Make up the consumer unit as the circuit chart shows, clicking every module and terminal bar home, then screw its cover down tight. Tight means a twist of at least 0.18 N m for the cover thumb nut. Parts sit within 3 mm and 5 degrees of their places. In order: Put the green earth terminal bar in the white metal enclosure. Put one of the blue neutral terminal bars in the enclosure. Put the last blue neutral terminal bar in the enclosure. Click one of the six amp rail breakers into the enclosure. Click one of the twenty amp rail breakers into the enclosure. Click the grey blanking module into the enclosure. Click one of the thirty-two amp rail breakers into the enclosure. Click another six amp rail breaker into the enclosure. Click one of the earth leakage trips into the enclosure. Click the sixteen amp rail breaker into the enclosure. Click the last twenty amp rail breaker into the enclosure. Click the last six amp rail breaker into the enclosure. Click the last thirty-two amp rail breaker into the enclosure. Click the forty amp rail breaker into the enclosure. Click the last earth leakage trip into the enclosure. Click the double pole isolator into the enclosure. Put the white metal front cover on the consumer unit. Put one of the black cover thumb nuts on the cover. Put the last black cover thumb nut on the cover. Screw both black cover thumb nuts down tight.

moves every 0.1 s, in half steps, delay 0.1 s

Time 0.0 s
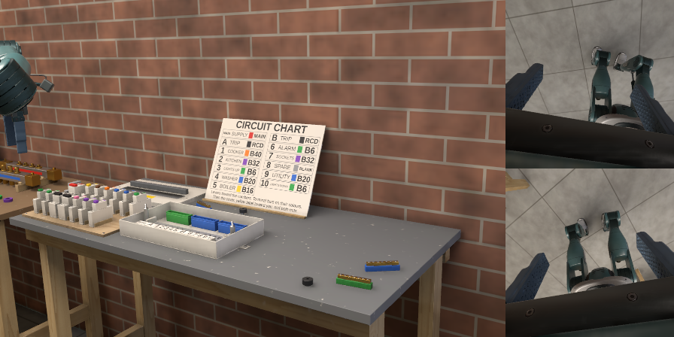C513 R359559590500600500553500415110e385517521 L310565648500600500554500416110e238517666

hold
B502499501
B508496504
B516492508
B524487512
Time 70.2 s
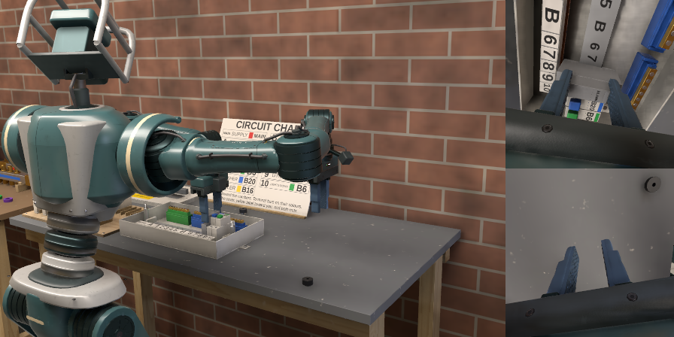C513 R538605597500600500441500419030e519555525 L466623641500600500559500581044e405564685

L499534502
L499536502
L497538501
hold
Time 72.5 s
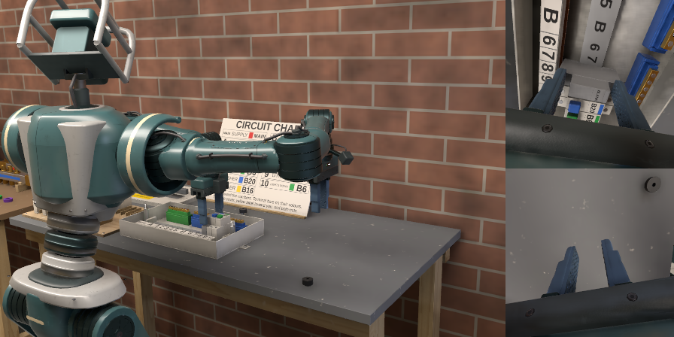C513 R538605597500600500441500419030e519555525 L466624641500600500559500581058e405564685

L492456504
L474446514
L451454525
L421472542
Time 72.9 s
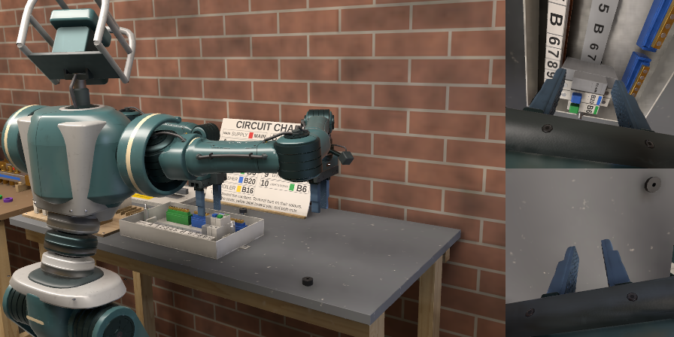C513 R538605597500600500441500419030e519555525 L464616642500600500559500580058e403560687

L399490553
L384500559
L381502560
L378502563
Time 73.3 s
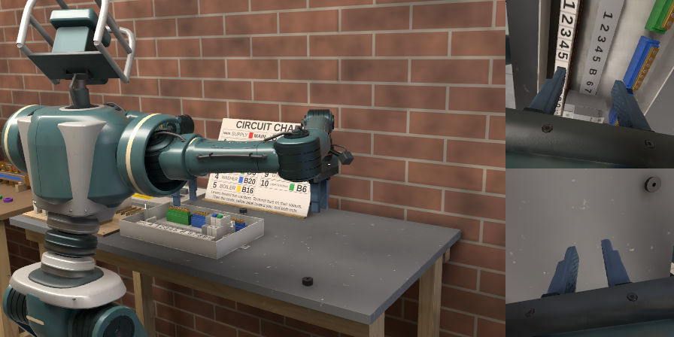C513 R538605597500600500441500419030e519555525 L444613653501600500559500581058e383559698

L379502561
L378504563
L379504561
L378502563
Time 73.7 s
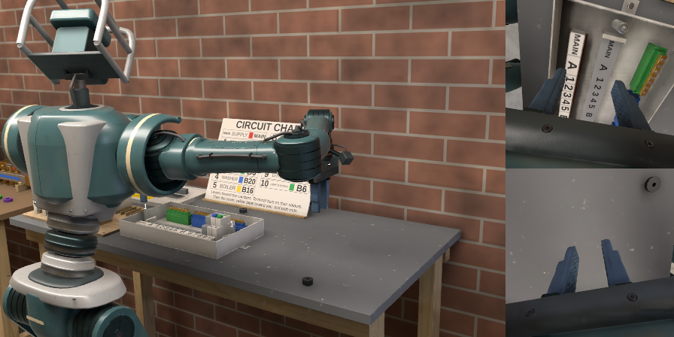C513 R538605597500600500441500419030e519555525 L419613666501600500559500581058e352559703

L378502563
L381502562
L384502559
L402502548
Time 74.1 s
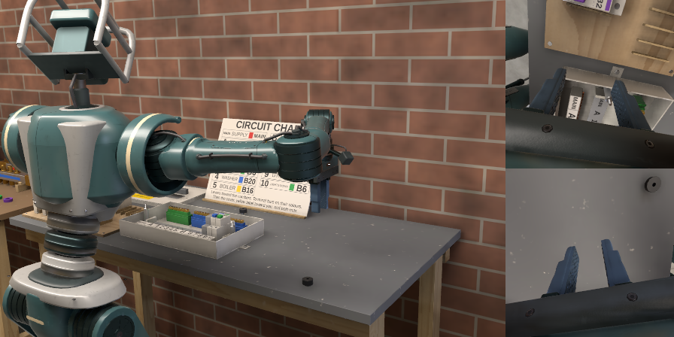C513 R538605597500600500441500419030e519555525 L393613679501600500559500581058e319560693

L425502537
L455500525
L481500512
hold
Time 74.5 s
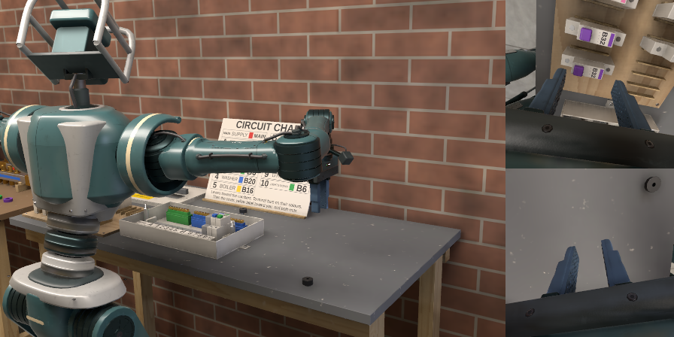C513 R538605597500600500441500419030e519555525 L377614687501600500559500581058e302560681

hold
L501504498
L499518497
L497532497
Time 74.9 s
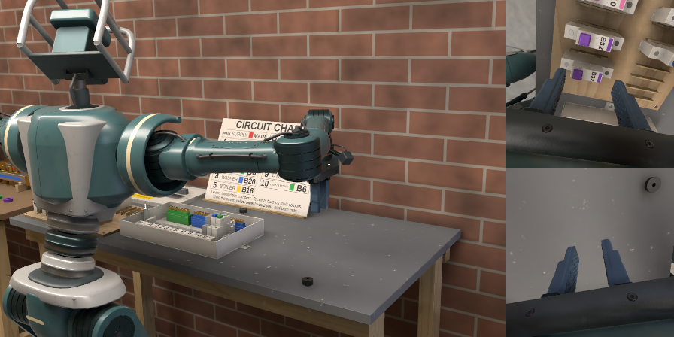C513 R538605597500600500441500419030e519555525 L377614688500600500559500581058e302560681

L497540497
L499542497
L498536499
L500526500502500501478
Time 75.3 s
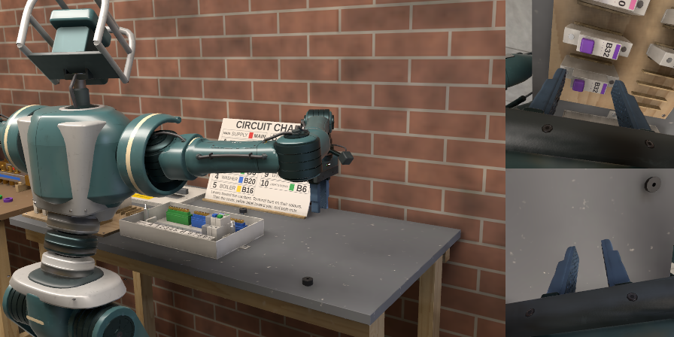C513 R538605597500600500441500419030e519555525 L376621687500600499559500581058e301561681

L500512500
hold
hold
L500500500
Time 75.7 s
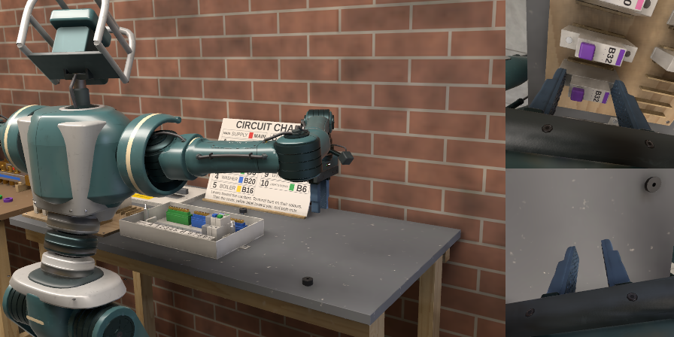C513 R538605597500600500441500419030e519555525 L376625687500600500559500581058e302562681

hold
hold
hold
L500494500
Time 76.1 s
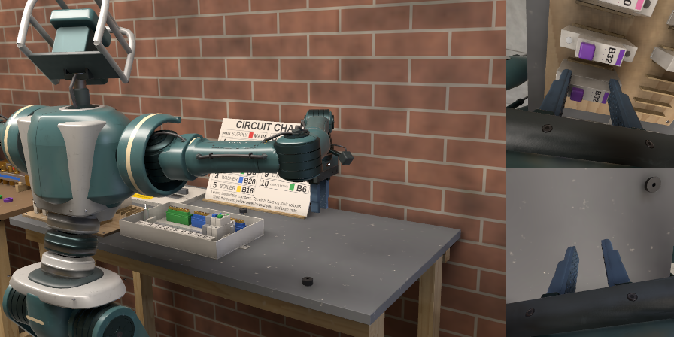C513 R538605597500600500441500419030e519555525 L376625687500600500559500581045e302562681

L502464501
L502428501
L502404501498500499500
L505400498
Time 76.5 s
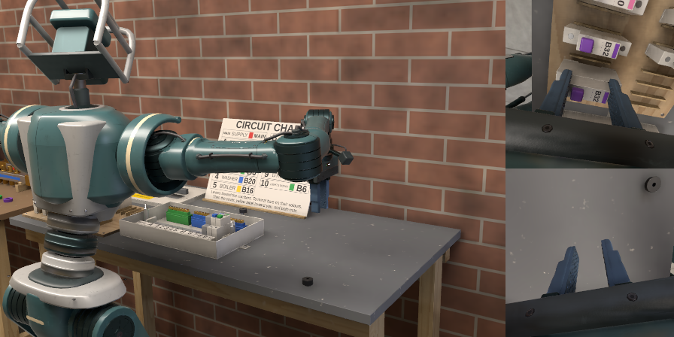C513 R538605597500600500441500419030e519555525 L377618687500600501559499581044e301561680

Re498500499 L525420490e527478525
L550446477
L583472463
L608490451
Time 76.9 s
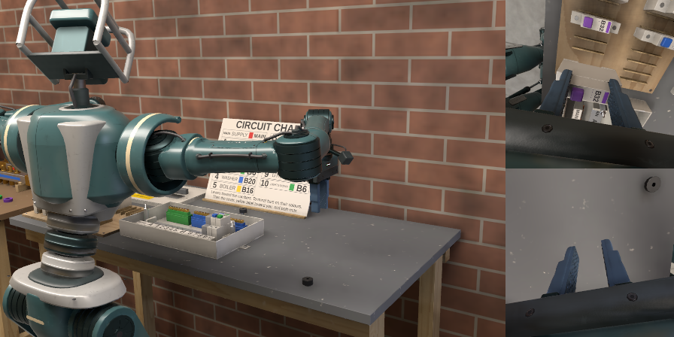C513 R538605597500600500441500419030e519555525 L380602686500600500559500581044e307557685

L621498445e637478569
L622500441
L622500441
L622500443
